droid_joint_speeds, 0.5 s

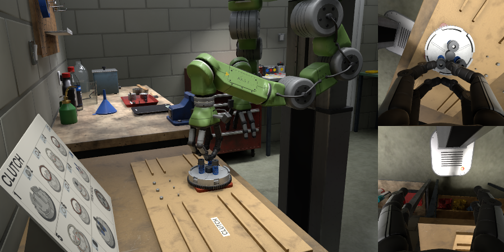R joints -48 -53 23 145 116 153 74, 149 -121 56, 0 0 -100, 0 100 0, 126, tips 18 -74 147, 18 74 147, -18 74 147, -18 -74 147. L joints -8 -34 84 63 61 -149 -86, 432 147 91, 0 0 -100, 91 42 0, 14, tips 18 15 146, 18 -16 146, -18 -6 143, -18 7 143. Torso joints 730. Base. Camera 819 993 430, -36 -90 -26, -92 38 -4

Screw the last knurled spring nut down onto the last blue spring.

[0.00, 0.01, -0.01, 0.00, 0.01, -0.01, 0.00, 0.00, 0.000, 0.000, 0.000, 0.000, 0.000, 0.000, 0.000, 0.000, 0.000, 0.000, 0.000, 0.000, 0.00, -0.12, -0.03, 0.18, 0.07, -0.08, -1.95, 1.00, 0.001, -0.003, 0.001, 0.000, 0.002, 0.002, 0.000, 0.000, 0.000, 0.000, 0.000, 0.000, 0.002, 0.000, 0.000, 0.000]
